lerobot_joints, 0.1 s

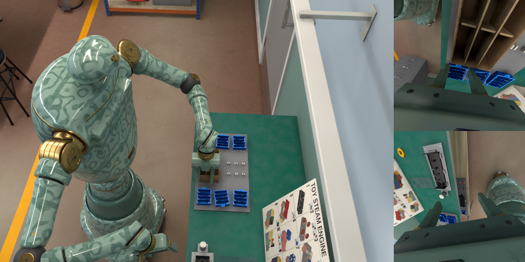R joints 20 75 -25 123 96 -82 -51, 404 -341 961, 27 21 -94, -88 -34 -33, 85. L joints 56 25 -72 95 84 -86 13, 453 27 866, 9 -33 -94, 97 25 0, 45. Torso joints 369. Base. Camera 641 -751 2234, -17 59 -79, 96 29 1
{"right_j1.pos": 20.2, "right_j2.pos": 75.3, "right_j3.pos": -25.0, "right_j4.pos": 122.8, "right_j5.pos": 96.3, "right_j6.pos": -82.0, "right_j7.pos": -50.6, "right_grip.pos": 77, "left_j1.pos": 55.7, "left_j2.pos": 24.5, "left_j3.pos": -71.8, "left_j4.pos": 95.4, "left_j5.pos": 83.5, "left_j6.pos": -86.3, "left_j7.pos": 13.1, "left_grip.pos": 41, "t1.pos": 368.8, "forward.pos": 0.0, "left.pos": 0.0, "turn_left.pos": 0.0}

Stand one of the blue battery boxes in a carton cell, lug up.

{"right_j1.pos": 20.2, "right_j2.pos": 75.3, "right_j3.pos": -25.0, "right_j4.pos": 122.9, "right_j5.pos": 96.3, "right_j6.pos": -82.0, "right_j7.pos": -50.6, "right_grip.pos": 77, "left_j1.pos": 53.1, "left_j2.pos": 22.7, "left_j3.pos": -72.1, "left_j4.pos": 91.4, "left_j5.pos": 79.8, "left_j6.pos": -82.5, "left_j7.pos": 9.8, "left_grip.pos": 26, "t1.pos": 368.7, "forward.pos": 0.2, "left.pos": -0.1, "turn_left.pos": 0.0}
